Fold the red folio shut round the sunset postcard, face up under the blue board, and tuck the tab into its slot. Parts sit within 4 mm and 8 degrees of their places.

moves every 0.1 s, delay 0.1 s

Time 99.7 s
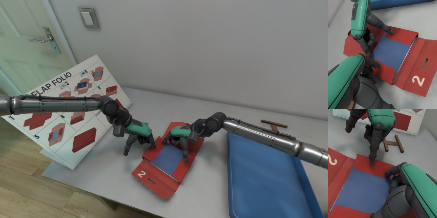C544 R510633327480594472425504566073t516488623i515607623m506544574r490540566l481535561e600568272 L476623324488597477407480468067t515509624i515397625m506457574r490460566l481466561e396537285 E504538

Rt500502501i499497501 L483499486509518498500
L484499486509518499500
L484499486509518499500
L485499485509518498500
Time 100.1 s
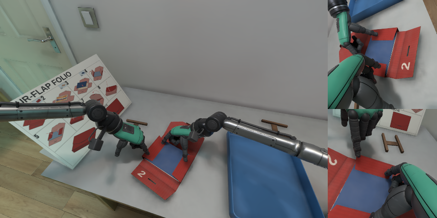C544 R510632327480594472425504566072t516488623i515607623m506544574r490540566l481535561e600568272 L469622319486599494402485490067t515509624i515397625m506457574r490460566l481466561e389537278 E504538

L485498486509518498500
L485498486510517498500
L485498486510517498500
L486499486509518498500
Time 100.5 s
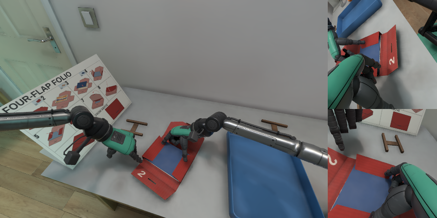C544 R510633327480594472425504566071t517489623i515607623m506544574r490540566l481535561e600568272 L463622313489599511402487513067t515509624i515397625m506457574r490460566l481466561e383537269 E504538

L488500488509518499500
L489501489509518499500
L491505491509518498500
L493509493509518498500
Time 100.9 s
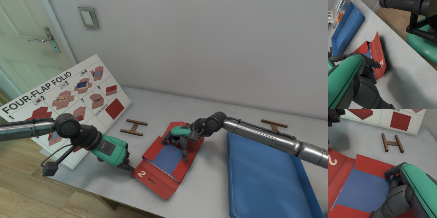C544 R510633327480594472425504566071t517489623i515606623m506544574r490540566l481535561e600568272 L458621309495596526408486536067t515509624i515397625m506457574r490460566l481466561e379538261 E504538

L496515497509518498500e500501499
L500519502509517498500
L508516512508514499500
L514511519506510499500
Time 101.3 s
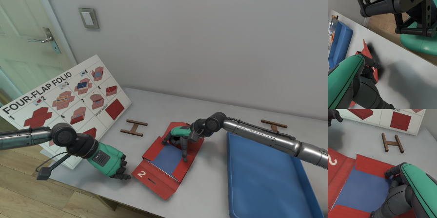C544 R510633327480594472425504566071t517489623i515606623m506544574r490540566l481535561e600568272 L457627308506592538419482556067t515509624i515397625m506457574r490460566l481466561e378539259 E504538

L517501524
L515496523501502500500
L514488521
L512485519500499500500
